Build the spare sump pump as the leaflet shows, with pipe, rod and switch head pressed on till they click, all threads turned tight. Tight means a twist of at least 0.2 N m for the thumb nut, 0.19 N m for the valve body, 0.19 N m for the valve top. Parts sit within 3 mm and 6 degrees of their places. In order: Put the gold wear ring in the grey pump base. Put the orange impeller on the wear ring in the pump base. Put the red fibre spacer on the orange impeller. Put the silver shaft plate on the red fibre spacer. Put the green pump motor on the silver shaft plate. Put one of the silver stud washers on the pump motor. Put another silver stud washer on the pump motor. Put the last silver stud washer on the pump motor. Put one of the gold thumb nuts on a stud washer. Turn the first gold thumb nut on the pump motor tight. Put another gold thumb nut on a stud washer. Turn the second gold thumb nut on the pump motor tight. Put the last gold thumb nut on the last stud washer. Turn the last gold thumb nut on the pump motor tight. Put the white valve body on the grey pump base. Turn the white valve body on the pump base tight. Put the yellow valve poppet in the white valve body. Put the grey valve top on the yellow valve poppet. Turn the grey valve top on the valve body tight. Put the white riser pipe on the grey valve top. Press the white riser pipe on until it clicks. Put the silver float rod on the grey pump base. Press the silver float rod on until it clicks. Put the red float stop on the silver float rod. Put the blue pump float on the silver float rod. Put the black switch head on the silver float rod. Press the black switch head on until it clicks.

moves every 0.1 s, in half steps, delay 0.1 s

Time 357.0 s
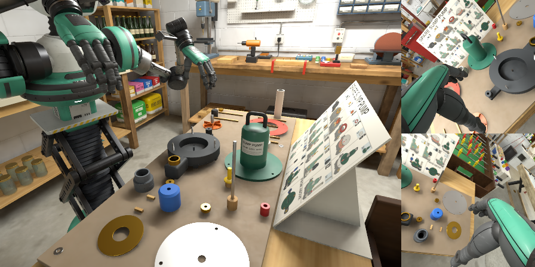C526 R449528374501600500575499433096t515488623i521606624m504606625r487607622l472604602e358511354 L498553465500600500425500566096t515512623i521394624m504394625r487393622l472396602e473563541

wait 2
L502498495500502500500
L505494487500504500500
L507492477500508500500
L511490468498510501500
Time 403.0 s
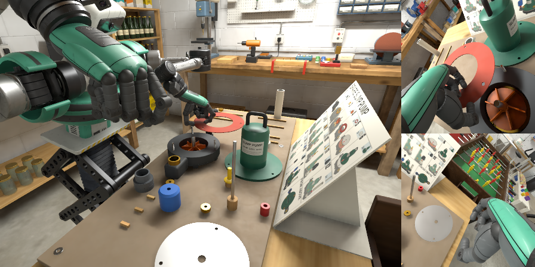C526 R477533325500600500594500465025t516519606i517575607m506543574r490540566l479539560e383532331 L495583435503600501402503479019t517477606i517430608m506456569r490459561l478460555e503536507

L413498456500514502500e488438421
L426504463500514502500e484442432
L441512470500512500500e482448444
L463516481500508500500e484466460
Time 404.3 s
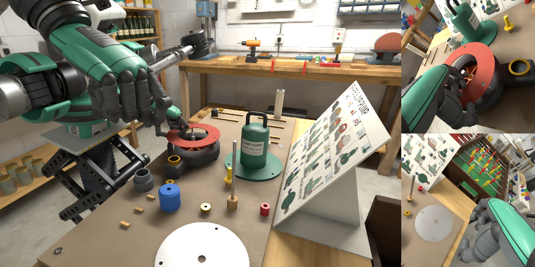C526 R477534325500600500594500465025t516519606i517575607m506543574r490540566l479539560e383532331 L477589425502600501400502491019t517477606i517430608m506456569r490459561l478460555e498520488

L500514500e497496494
L500518500e501506496
L500522500t499498499i501505498e501508494
L500526500
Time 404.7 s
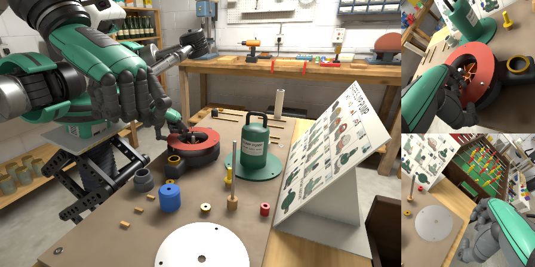C526 R477533325500600500594500465025t516519606i517575607m506543574r490540566l479539560e383532331 L477592424502600501400503491019t517477606i517430608m506456569r490459561l478460555e498520487

L500522500
L500516500i501504498
L500508500t500499500i500501500
Lt500501500i500499500
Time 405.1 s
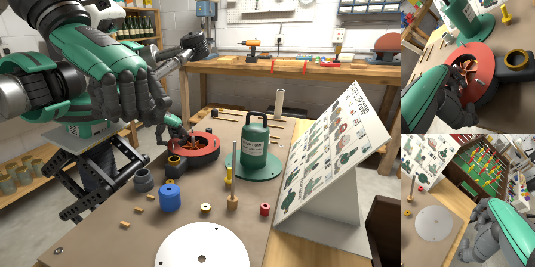C526 R477533325500600500594500466025t516519606i517575607m506543574r490540566l479539560e383532331 L477597424503600501400503490019t517477606i517430607m506456569r490459561l478460555e498522485

Lt500502500
Lt500503500i500497500
Lt499503500
Lt499505500i499493500m500500501r500500501l500500501
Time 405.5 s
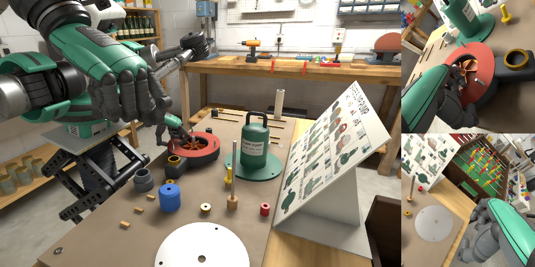C526 R477534325500600500594500465025t516519606i517575607m506543574r490540566l479539560e383532331 L477597424503600501400503491022t517479606i517428608m506456569r490459561l478460555e498522485

Lt499505501i499494500m500500503r500500502l500500502
Lm500500504l501501503
Lr500500502
Lm500500502r500500502l501501502
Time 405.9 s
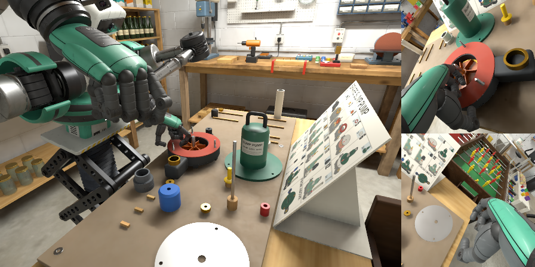C526 R477533325500600500594500465025t516519606i517575607m506543574r490540566l479539560e383532331 L477597424503600501400503491030t515485607i516422608m506456573r490459563l479460558e498522485

Lr500500502
Ll500500501
Lr500500501
hold
L500498500
R502494500500506502500 L500486500
R508494497501514504500 L500472500t500498499i500503500
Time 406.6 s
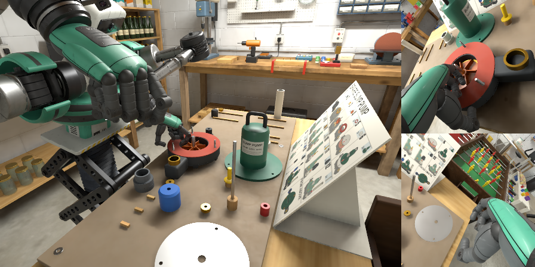C526 R477533325500600500593501464025t516519606i517575607m506543574r490540566l479539560e384532331 L477596424503600501400503491031t516485607i516421608m506457574r490460566l479461560e498521486

R517514489503526506500 L500460500500502500500t500499500i500502500
R527542480503534506500 L501456494500508500500t501494499i501506498m500500499r500500498l500500498e492460511
R534568473505540507500 L507464469500522498500t500497500i500502500m500500501r499500500l500501500e484452502
R538582472505540507500 L514480441499534496500t501495499i501505499m500500499l500500499e487468492
